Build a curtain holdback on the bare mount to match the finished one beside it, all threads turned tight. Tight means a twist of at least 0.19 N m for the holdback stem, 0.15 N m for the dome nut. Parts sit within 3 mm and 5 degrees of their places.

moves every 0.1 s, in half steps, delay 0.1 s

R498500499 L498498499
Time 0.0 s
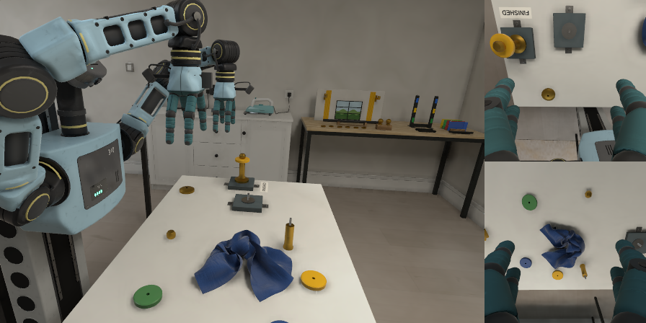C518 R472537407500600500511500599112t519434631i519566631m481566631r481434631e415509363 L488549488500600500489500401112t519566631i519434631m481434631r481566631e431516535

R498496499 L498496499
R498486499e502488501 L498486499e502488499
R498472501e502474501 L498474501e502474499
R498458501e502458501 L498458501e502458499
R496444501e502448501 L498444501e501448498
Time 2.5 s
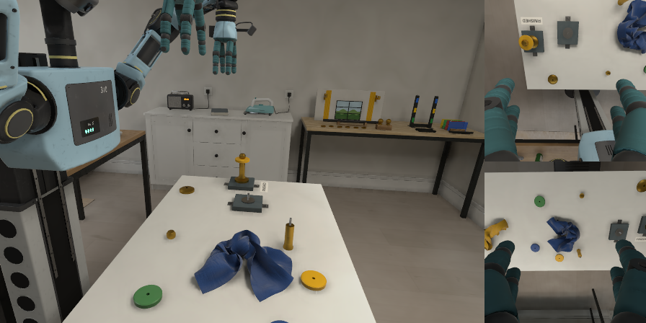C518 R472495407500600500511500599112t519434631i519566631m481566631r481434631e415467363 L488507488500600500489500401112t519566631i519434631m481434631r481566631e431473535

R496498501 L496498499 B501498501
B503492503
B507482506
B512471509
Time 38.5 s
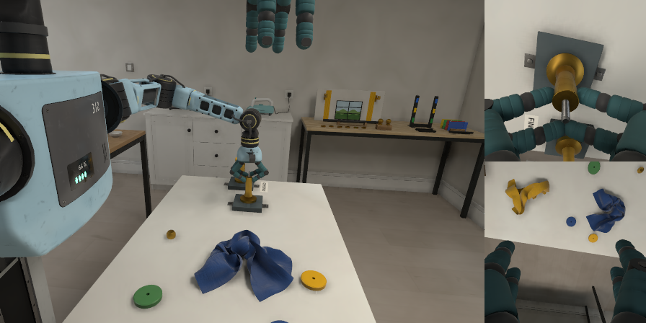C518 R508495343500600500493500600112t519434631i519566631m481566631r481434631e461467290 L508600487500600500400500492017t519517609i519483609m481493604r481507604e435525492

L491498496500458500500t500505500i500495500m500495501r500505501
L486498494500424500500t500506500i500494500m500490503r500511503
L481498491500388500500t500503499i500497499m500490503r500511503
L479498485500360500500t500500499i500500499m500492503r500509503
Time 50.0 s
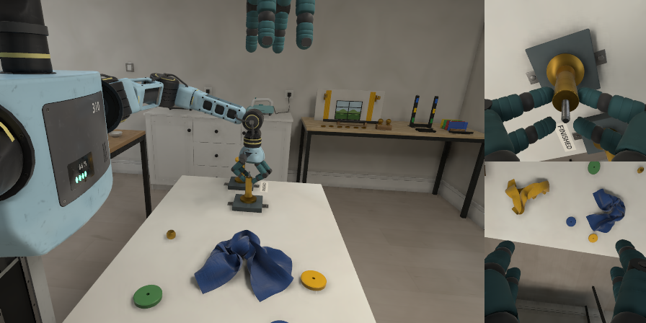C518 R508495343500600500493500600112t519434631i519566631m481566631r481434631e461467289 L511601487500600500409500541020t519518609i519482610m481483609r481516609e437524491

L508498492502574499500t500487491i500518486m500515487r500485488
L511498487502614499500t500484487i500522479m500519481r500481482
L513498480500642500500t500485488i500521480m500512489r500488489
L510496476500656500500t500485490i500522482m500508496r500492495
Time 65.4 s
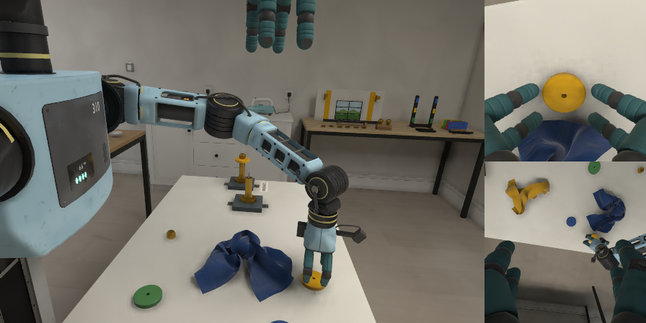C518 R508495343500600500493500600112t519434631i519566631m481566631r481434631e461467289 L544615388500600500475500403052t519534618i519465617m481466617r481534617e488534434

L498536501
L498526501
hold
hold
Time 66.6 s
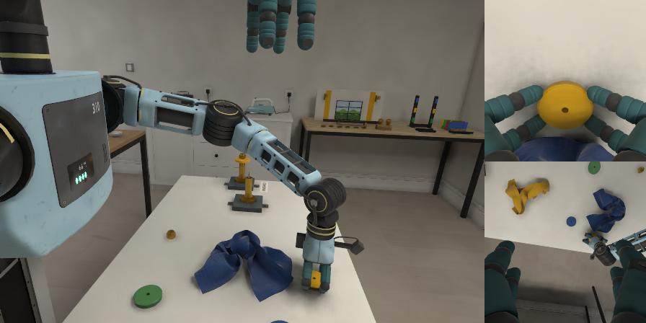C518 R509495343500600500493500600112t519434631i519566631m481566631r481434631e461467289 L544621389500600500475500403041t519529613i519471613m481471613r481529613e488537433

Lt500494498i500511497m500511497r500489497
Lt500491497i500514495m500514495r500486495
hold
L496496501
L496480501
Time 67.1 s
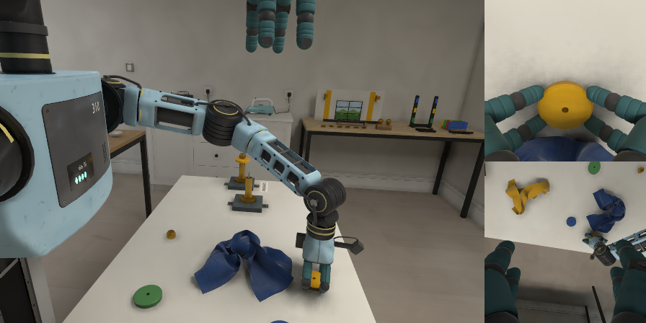C518 R508495343500600500493500600112t519434631i519566631m481566631r481434631e461467289 L544621389500600500475500403039t519527613i519472613m481472613r481528613e488537433

L495456504500498500500
L490426524500486500500
L478406550500474500500
L466400588500458500500
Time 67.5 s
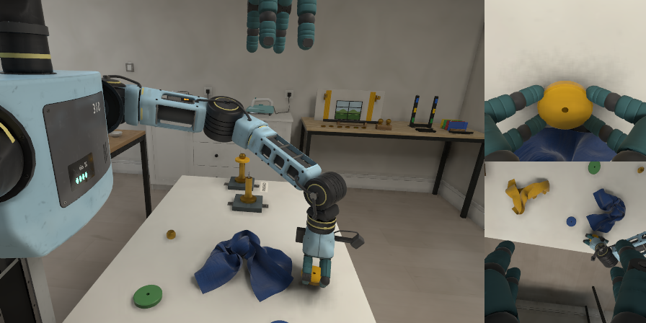C518 R509495343500600500493500600112t519434631i519566631m481566631r481434631e461467289 L544616389500600500476500403039t519527613i519472613m481472613r481528613e488534435

L454406620500446500500
L446416643498438501500e444438634
L441428653499434502500
L438436658499432502500
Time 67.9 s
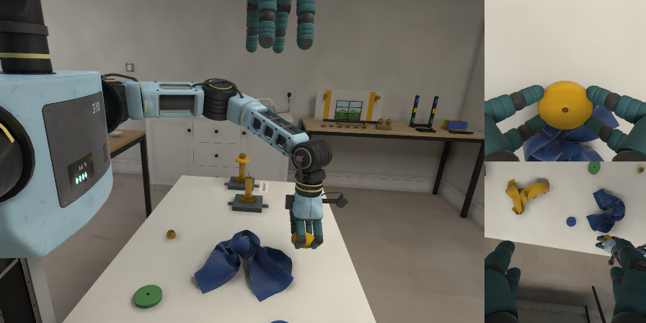C518 R508495343500600500493500600112t519434631i519566631m481566631r481434631e461467289 L538602405501600500501500400039t519527613i519472613m481472613r481528613e483524454

L436442661501432502500
L435450663501432502500
L436454665501432502500
L436460665501430502500
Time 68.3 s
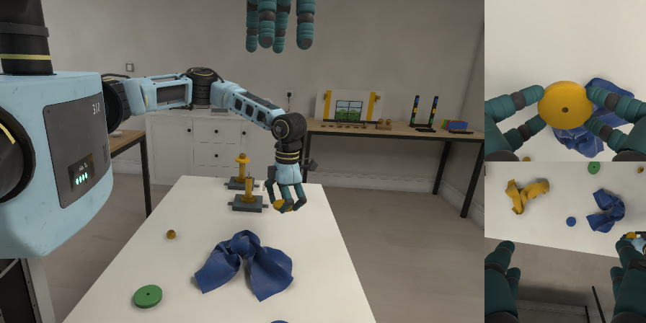C518 R508495343500600500493500600112t519434631i519566631m481566631r481434631e461467290 L529592430501600499537499407039t519527613i519472613m481472613r481528613e468518474

L434464666501430502500e387502571
L434470666501432502500
L436478665501432502500
L441488653501432502500
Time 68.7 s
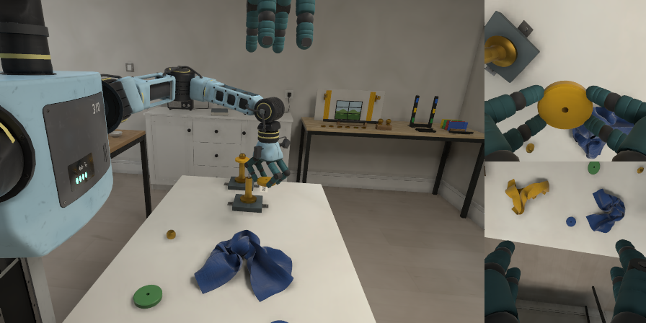C518 R508495343500600500493500600112t519434631i519566631m481566631r481434631e461467289 L519586456501600499568498427039t519527613i519472613m481472613r481528613e449518486

L446498635501432504500
L458510603503440503500
L470518571502450501500
L482516540502466501500
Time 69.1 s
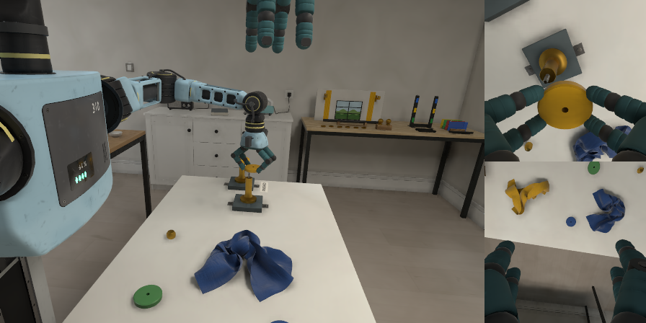C518 R508495344500600500493500600112t519434631i519566631m481566631r481434631e461467289 L511586478501600499589499455039t519527613i519472613m481472613r481528613e435522491

hold
hold
hold
hold
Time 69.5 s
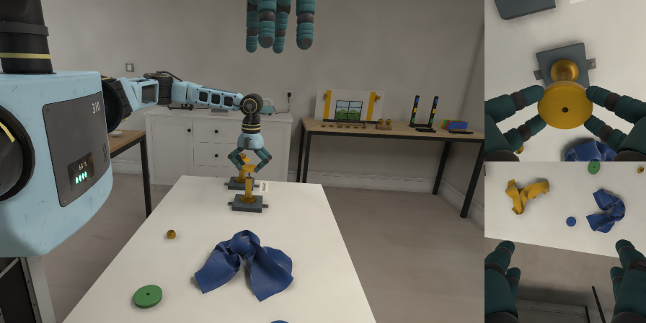C518 R508495343500600500493500600112t519434631i519566631m481566631r481434631e461467289 L509588483500600500595500468039t519527613i519472613m481472613r481528613e433523492

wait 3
L499498496
hold
hold
L497500497
L497504497
L497508497
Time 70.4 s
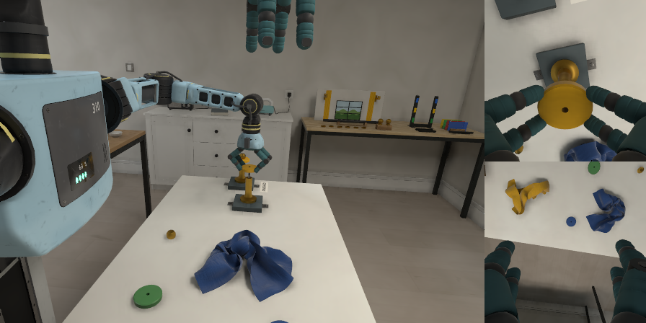C518 R508495343500600500493500600112t519434631i519566631m481566631r481434631e461467289 L509588483500600500595500469039t519527613i519472613m481472613r481528613e433523492

L498510499
L498512499
L498512499
L498514499
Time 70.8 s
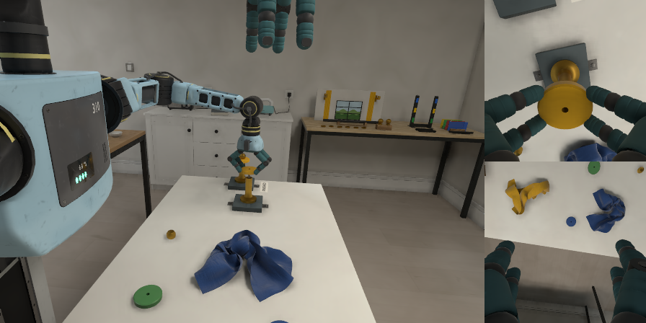C518 R508495343500600500493500600112t519434631i519566631m481566631r481434631e461467289 L509590483500600500595500469039t519527613i519472613m481472613r481528613e433523492

L498514499
L498514499
L499512496
L499512496
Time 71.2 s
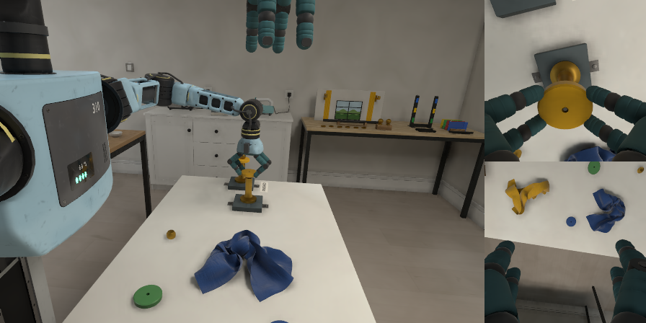C518 R508495343500600500493500600112t519434631i519566631m481566631r481434631e461467289 L509592483500600500595500469039t519527613i519472613m481472613r481528613e434524492

L499512498
L498510499
hold
hold
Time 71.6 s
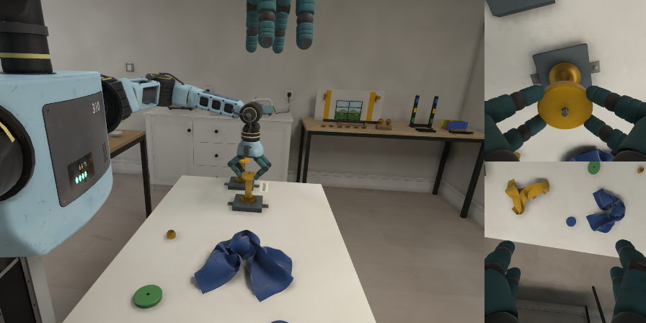C518 R508495343500600500493500600112t519434631i519566631m481566631r481434631e461467289 L509595483500600500595500469039t519527613i519472613m481472613r481528613e434524492

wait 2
Lt500496499i500507498m500507498r500493498
Lt500501500i500501500m500501500r500501500
Lt500504503i500496503m500496503r500504503
L499494496500498500500t500504504i500495504m500495504r500504504
L496482487500492500500t500503503i500496503m500496503r500503503
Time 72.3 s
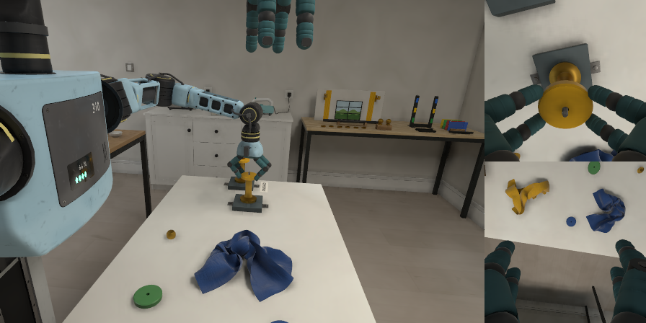C518 R508495343500600500493500600112t519434631i519566631m481566631r481434631e461467289 L509595483500600500595500469045t519531615i519470615m481470615r481531615e434524492

L492466471500482500500
L484454440500472500500t500501500
L476448407500462500500t500501500m500499500r500501500
L469450374500458500500t500501500i500499500
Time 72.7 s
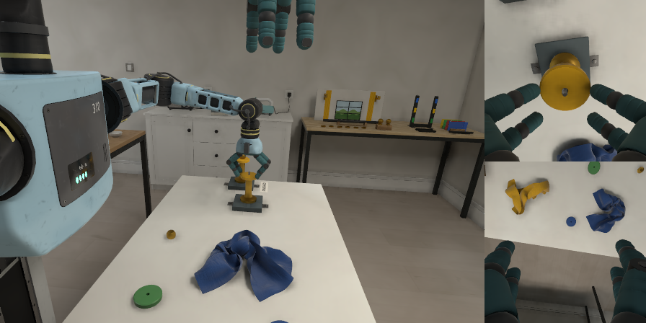C518 R508495343500600500493500600112t519434631i519566631m481566631r481434631e461467289 L508590477500600500598500478050t519533617i519467617m481467617r481533617e433524492

L463456352500454500500t500501500e515484496
L460462339500454500500e533474491
L458470333500454500500e550472486
L456480332498454501500e563472481
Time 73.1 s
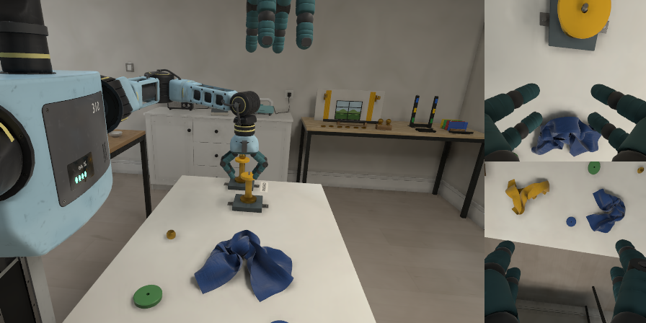C518 R508495343500600500493500600112t519434631i519566631m481566631r481434631e461467289 L503583455501600501600499502052t519534617i519466617m481466617r481534617e435522491

L457490336498454501500e579466470
L460502347499454502500e587468463
L465512366499454502500
L472524400496458501500
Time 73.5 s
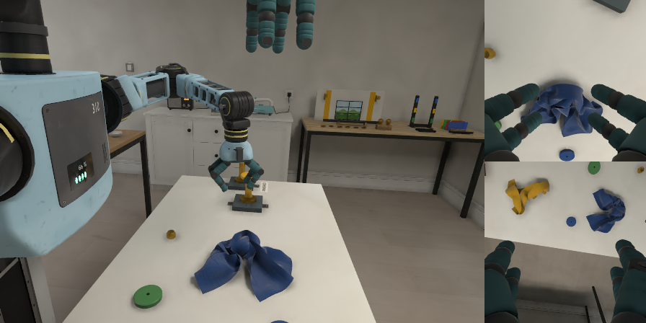C518 R508495343500600500493500600112t519434631i519566631m481566631r481434631e461467290 L497582431501600501596499527052t519534617i519466617m481466617r481534617e445517488

L481530433496466501500
L487524462498476501500
hold
hold
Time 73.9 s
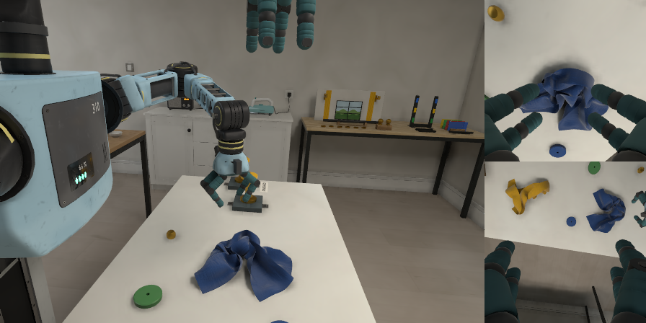C518 R508495343500600500493500600112t519434631i519566631m481566631r481434631e461467290 L495586420500600501590499544052t519534617i519466617m481466617r481534617e455515483

hold
hold
hold
B497502500
B489509500
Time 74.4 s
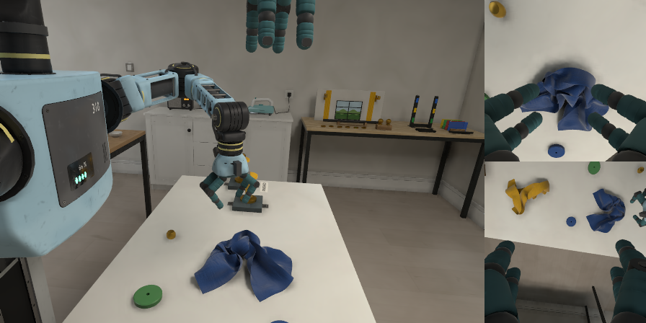C518 R508495343500600500493500600112t519434631i519566631m481566631r481434631e461467290 L494586419500600501589500545052t519534617i519466617m481466617r481534617e455515483

B477518500
B466527500
B458534500
B454538500
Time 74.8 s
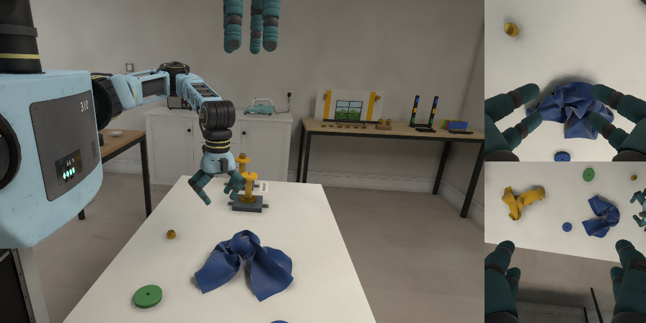C518 R498495350500600500493500600112t519434631i519566631m481566631r481434631e451467295 L484586426500600501589500545052t519534617i519466617m481466617r481534617e446515489

B454538500
B457534500
L505502496500500500500 B464528500
B474521500
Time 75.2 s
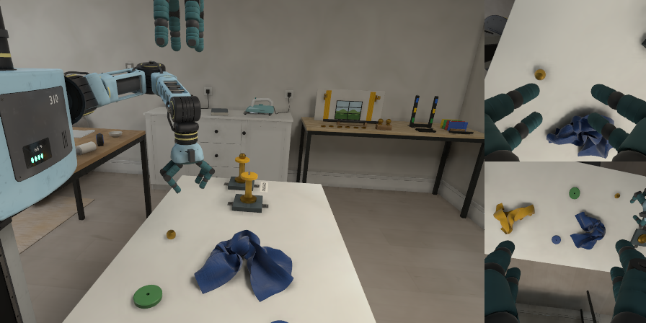C518 R476495366500600499493501600112t519434631i519566631m481566631r481434631e432467310 L463586442500600500589500545052t519534617i519466617m481466617r481534617e426515503

B486512500
L503500495
hold
hold
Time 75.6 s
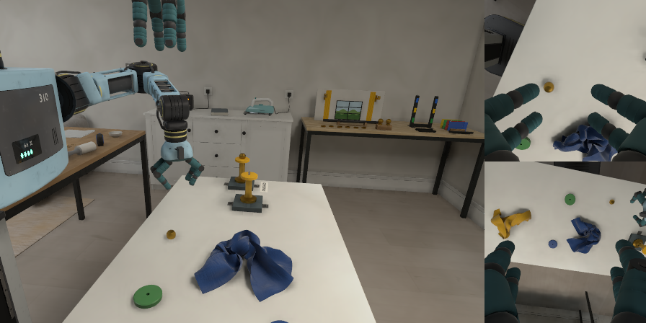C518 R471495369500600500493500600112t519434631i519566631m481566631r481434631e424467315 L457586445501600500589499545052t519534617i519466617m481466617r481534617e419515508

hold
hold
hold
hold
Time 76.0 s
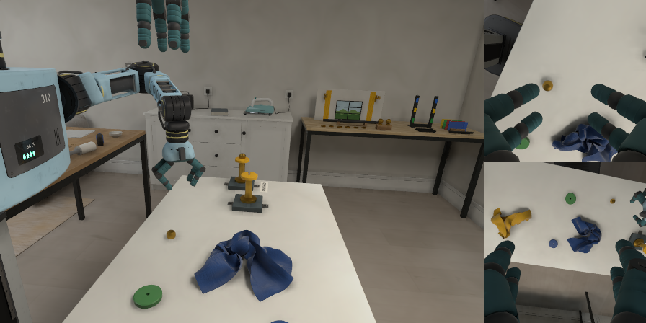C518 R471495369500600500493500600112t519434631i519566631m481566631r481434631e424467315 L458586445500600500589500545052t519534617i519466617m481466617r481534617e418516508

hold
hold
hold
hold
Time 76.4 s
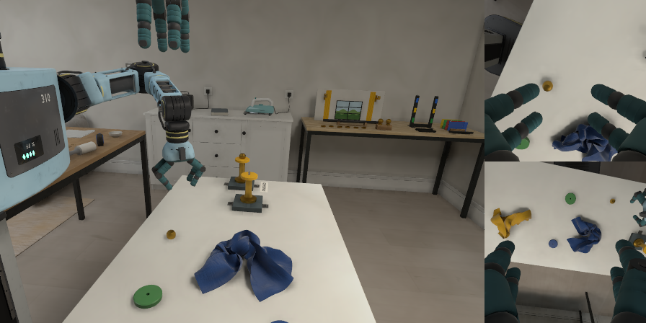C518 R472495369500600500493500600112t519434631i519566631m481566631r481434631e424467315 L458586445500600500589500545052t519534617i519466617m481466617r481534617e418516508

L497510490500486500500
L499522482500470500500
L499542467500448500500
L500558454500434500500
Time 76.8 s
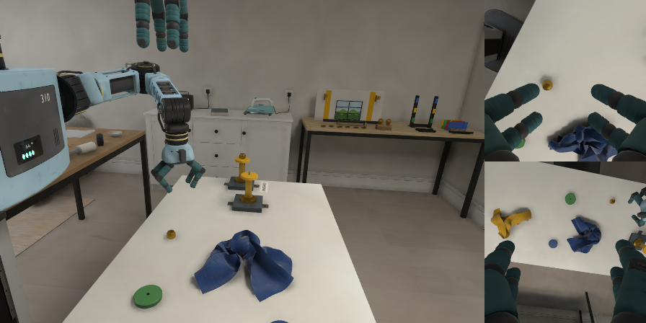C518 R471495369500600500493500600112t519434631i519566631m481566631r481434631e424467315 L458588443500600500585500553052t519534617i519466617m481466617r481534617e420516508

L497574445499426498500
L498582440499422498500
L497582445498420499500e557532451
L497574453498420499500
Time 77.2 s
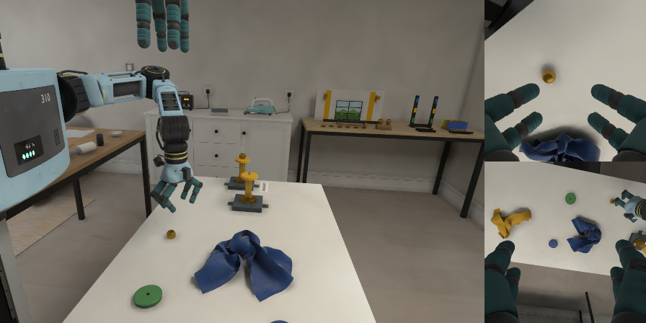C518 R472495369500600500493500600112t519434631i519566631m481566631r481434631e424467315 L458600435500600501558499581052t519534617i519466617m481466617r481534617e428519502

L497562466498428499500
L497546480499440498500
L497530488499460498500
hold
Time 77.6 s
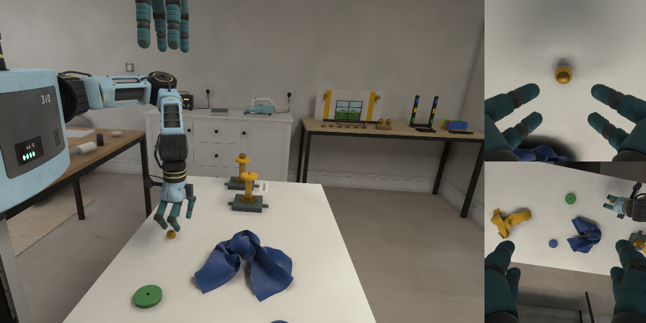C518 R472495369500600500493500600112t519434631i519566631m481566631r481434631e424467315 L458609430500600501524500597052t519534617i519466617m481466617r481534617e434524497

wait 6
L498500501
hold
hold
L498512501t500494495i500509492m500506495r500491492
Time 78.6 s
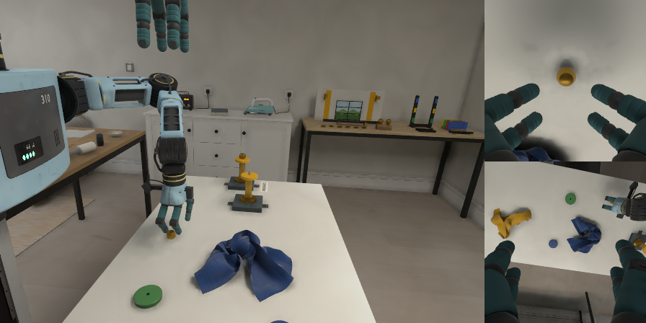C518 R472495369500600500493500600112t519434631i519566631m481566631r481434631e424467315 L458611430500600500518500598052t519534617i519466617m481466617r481534617e435525496

L499526502
L498542501499500502500t500495496i500505496r500495496
L498550501t500497497i500502497m500503496r500498497
L498548501t500497498i500501499m500503498
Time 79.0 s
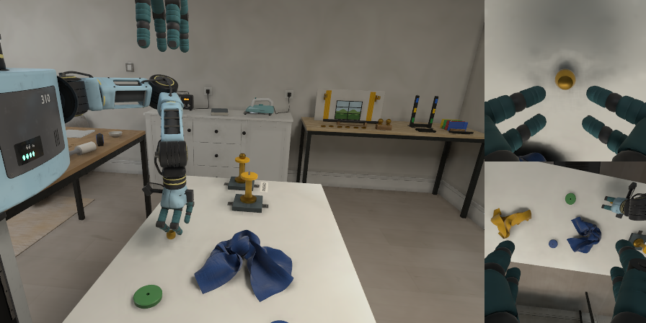C518 R472495369500600500493500600112t519434631i519566631m481566631r481434631e424467315 L458614430500600500518500598038t519528612i519474611m481472613r481526611e435527496

L496542501t500498498m500503498r500499499
L498528501t500496498i500506497m500507497r500494497
Lt500500499i500501500m500501499r500499500
L498506499r500501500
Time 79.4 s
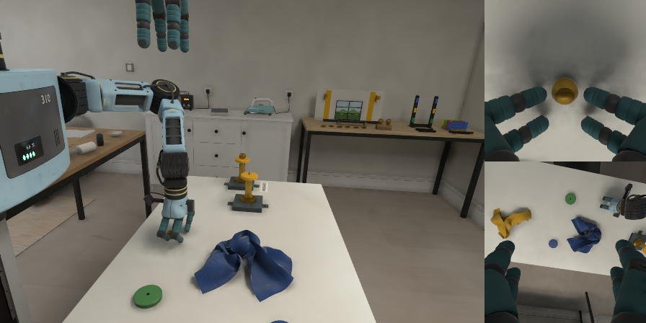C518 R472495369500600500493500600112t519434631i519566631m481566631r481434631e424467315 L458621430499600500518500598033t519525609i519476609m481476610r481524609e436530494

Li500498501
hold
hold
Lt500495500i500504499m500504499r500495500
hold
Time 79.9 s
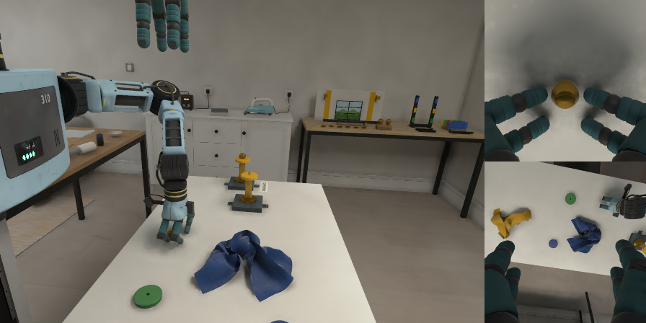C518 R472495369500600500493500600112t519434631i519566631m481566631r481434631e424467315 L458622430499600500518500598033t519525609i519476610m481476610r481525609e436531494

Lt500495500i500506500m500505500r500495500
Lt500495500i500505500m500505500r500495500
Lt500498499i500503499m500503499r500497499
Lt500493495i500511492m500511493r500489493
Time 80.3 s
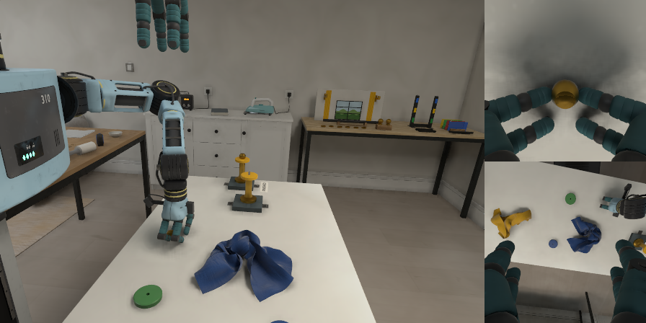C518 R472495369500600500493500600112t519434631i519566631m481566631r481434631e424467315 L458622430499600500518500598022t519519609i519481610m481481609r481518609e436531494

L501496502500498500500t500488490i500519485m500517486r500483486
L509484510500488500500t500488491i500519485m500516487r500484487
L523468525500476500500t500488493i500518487m500509495r500491495e488478516
L544446548500460500500t500490495i500515490m500501501r500499501
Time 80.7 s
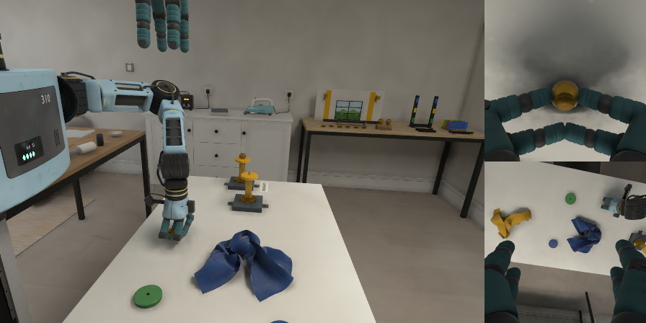C518 R472495369500600500493500600112t519434631i519566631m481566631r481434631e424467315 L458621431499600500515500599018t519517607i519482608m481494600r481505600e436531495

L565428571500448500500t500492497i500512493m500498503r500502503
L583416589500440500500t500494498i500509495m500496504r500504504
L595408603500436500500t500496499i500507497m500495504r500505504
L603406611502436499500i500506497m500495503r500505503
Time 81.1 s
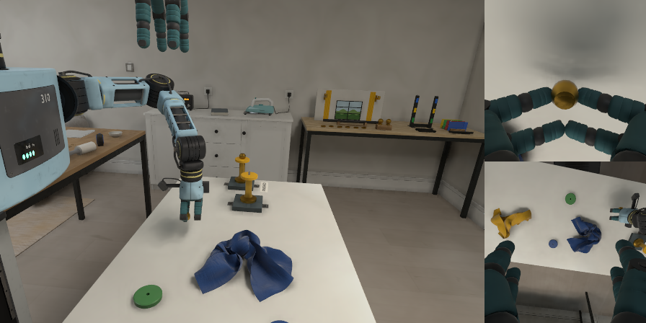C518 R472495369500600500493500600112t519434631i519566631m481566631r481434631e424467315 L469610442499600499488501599019t519517609i519482609m481491604r481508604e431526500

L609408615502436499500t500497499i500505498m500495503r500505503
L609412617502436499500t500498499i500504498m500496502r500504502
L611414617502436499500i500503498m500496501
L612420621501434498500i500504498m500498501r500502501e515478486
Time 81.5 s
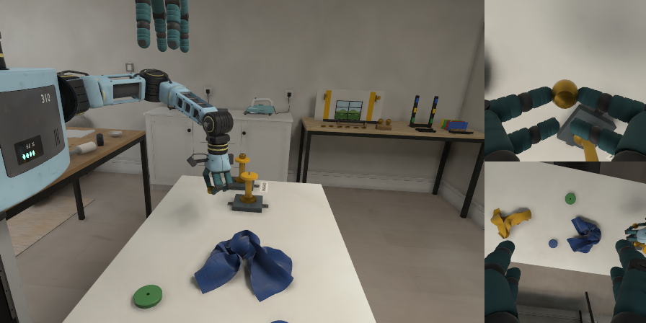C518 R472495369500600500493500600112t519434631i519566631m481566631r481434631e424467315 L486596460499600499454500589021t519518609i519481610m481486607r481513607e426522504

L612430621501434498500t500496498i500506496m500501499r500500499e533478470
L606448614501434498500t500495497i500508495m500503498r500497498e541488462
L596470600502436499500i500509495m500504498r500496498
L570498574502444499500
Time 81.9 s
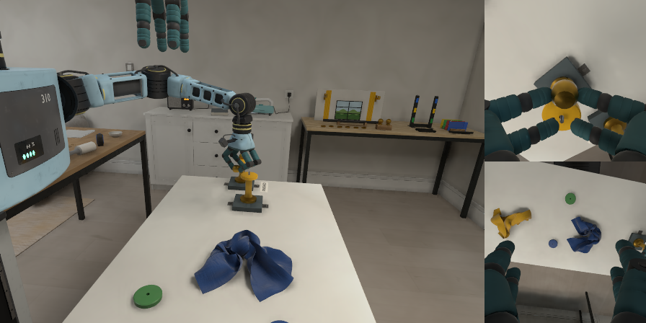C518 R472495369500600500493500600112t519434631i519566631m481566631r481434631e424467315 L503586479499600499426500567020t519518609i519481609m481487606r481513606e430518501

L546520547501454498500i500508496r500499500
L521522525503468497500t500496498i500507496m500499500r500501500
L509516510t500497498i500505497m500498501r500502501
Lt500497499i500505498m500497502r500503502
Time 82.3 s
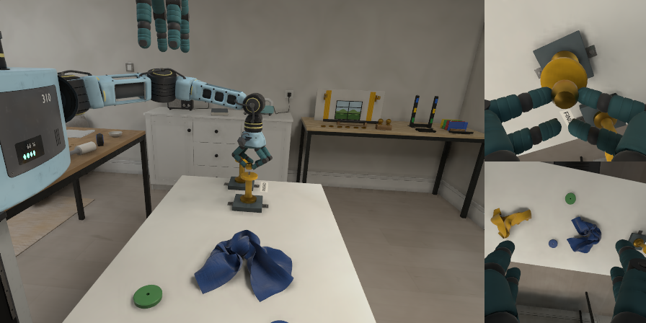C518 R472495369500600500493500600112t519434631i519566631m481566631r481434631e424467315 L511588487500600499413500549020t519518609i519481609m481488606r481511606e435520495

Li500504498
L498500499i500506497m500499500r500501500
Lt500496498
hold
L498502499
L497506497
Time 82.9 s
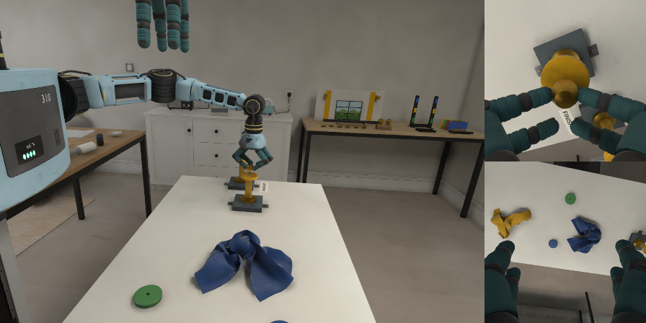C518 R472495369500600500493500600112t519434631i519566631m481566631r481434631e424467315 L511589487500600500411500546020t519518609i519481609m481486607r481513607e435521495

L497512497m500501500r500499500
L497514497
L498514499
L498512499
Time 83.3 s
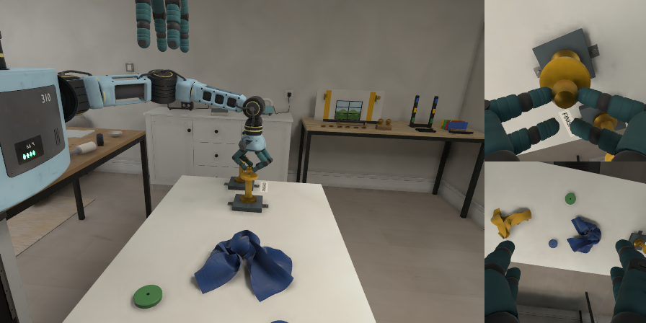C518 R472495369500600500493500600112t519434631i519566631m481566631r481434631e424467315 L511591487500600500411500546020t519518609i519481609m481486607r481513607e436522495

L498508499
Lt500497498i500505497m500499500r500501500
hold
Lr500501501
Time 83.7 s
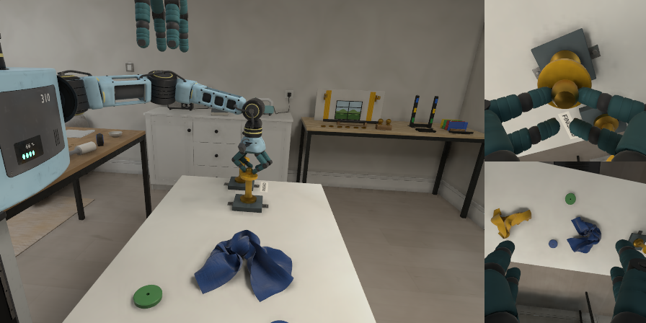C518 R471495369500600500493500600112t519434631i519566631m481566631r481434631e424467315 L511592487500600500411500546020t519518609i519481609m481487607r481513607e436522495

Lt500496498i500506497m500501500r500499500
Lt500495497i500508496m500503499r500497499
L500500500500504500500t500492496i500511494m500506497r500494497
L501500498500524500500t500488492i500518487m500511491r500489491
L505500495500550500500t500484487i500523480m500515486r500485486
L510500491500590500500t500485488i500522481m500510491r500490491
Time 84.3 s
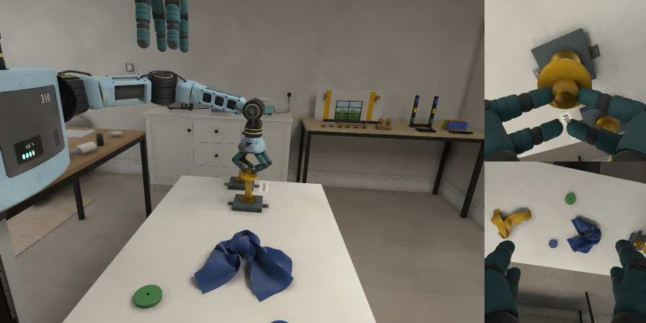C518 R472495369500600500493500600112t519434631i519566631m481566631r481434631e424467315 L511592487500600500413500549019t519517609i519482609m481492603r481507604e436522495

L512500484500622500500t500487491i500520484m500505497r500495497
L511500480500646500500i500519485m500504498r500496498
L508500477500656500500t500488492i500518486m500504498
L503500474500660500500t500489493i500518487m500504498r500497498
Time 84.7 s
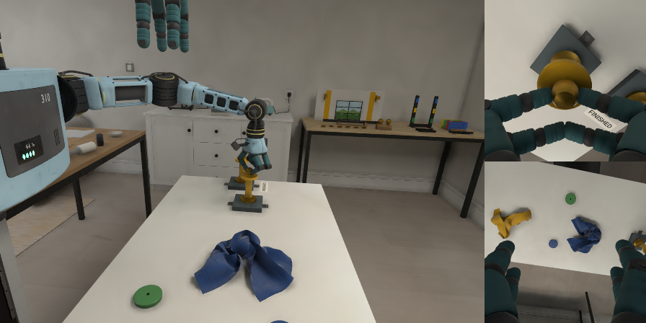C518 R472495369500600500493500600112t519434631i519566631m481566631r481434631e424467315 L513592485500600499452501588018t519517608i519482609m481494602r481505602e438524493

L499500473500662500500i500517487m500503498
L493500475500662500500
L487500477500662500500i500517488m500503498r500497498
L482500480500662500500t500490494e492498508
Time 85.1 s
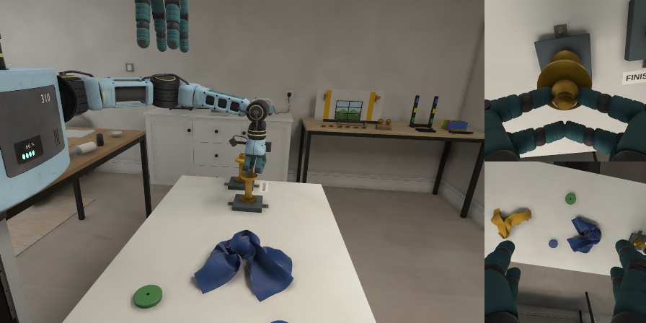C518 R472495369500600500493500600112t519434631i519566631m481566631r481434631e424467315 L514592482499600499525501597018t519517608i519482609m481494602r481505602e439525492

L479500483500662500500i500517488e492494510
L476500488500664500500
L474500495500664500500
L473500499500664500500
